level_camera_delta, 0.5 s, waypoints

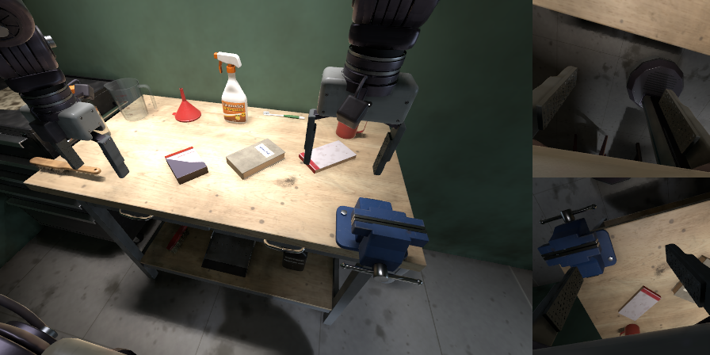R 128 249 289, 0 100 0, -97 0 23, 104. L -355 324 356, 0 100 0, 97 0 -23, 104. Camera 1434, 0 71 71, 100 0 0

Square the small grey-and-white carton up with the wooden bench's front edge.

R501574501 L501574503500500500500
